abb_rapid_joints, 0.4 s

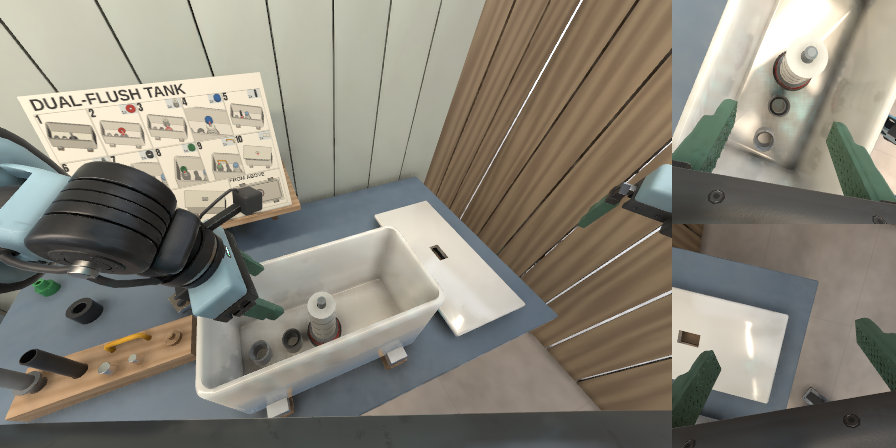R joints 147 87 -107 124 -100 99 79, 408 -472 331, 24 -24 -94, -70 -71 0, 110. L joints 132 48 -100 141 -92 64 35, 356 106 286, 19 -33 -92, -86 -51 1, 74. Torso joints 427. Base. Head -1 47. Camera 182 -1 615, 68 -1 -73, -2 -100 0
T_ROB_R: MoveAbsJ [147.0,86.5,-107.2,123.5,-99.6,98.6,78.7], vmax, fine, tool0;
T_ROB_R: g_MoveTo 110.0;
T_ROB_L: MoveAbsJ [132.3,48.2,-99.9,140.7,-92.3,64.2,35.1], vmax, fine, tool0;
T_ROB_L: g_MoveTo 73.7;
Set_torso [426.7];
Set_base [0.0,0.0,0.0];
Set_head [-1.0,47.1];

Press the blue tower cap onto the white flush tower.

T_ROB_R: MoveAbsJ [146.8,86.5,-107.4,123.6,-99.8,98.4,78.8], vmax, fine, tool0;
T_ROB_L: MoveAbsJ [134.1,65.0,-102.1,139.2,-87.9,69.2,26.8], vmax, fine, tool0;
Set_torso [428.2];
Set_base [-0.1,0.0,0.0];
Set_head [-1.1,47.1];
